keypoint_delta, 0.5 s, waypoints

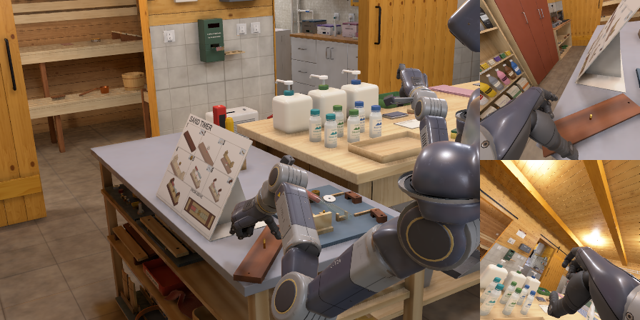R 463 344 1708, -11 42 90, 9 -90 43, 34, tips 17 13 113, 16 79 110, 6 44 74, -10 40 67, -21 39 60. L 7 598 1268, 14 91 40, 95 0 -33, 72, tips 15 12 123, 15 -106 124, 6 -43 74, -10 -40 66, -21 -39 60. Base. Camera 1494, -1 31 95, 100 5 0

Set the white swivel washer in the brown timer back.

R447555527489533465461557470t499505494i500497498m500500499r500500499l500501499 L457542378521453564520454562t500500500i500501501m500500500r500500500l500500500 B500500500
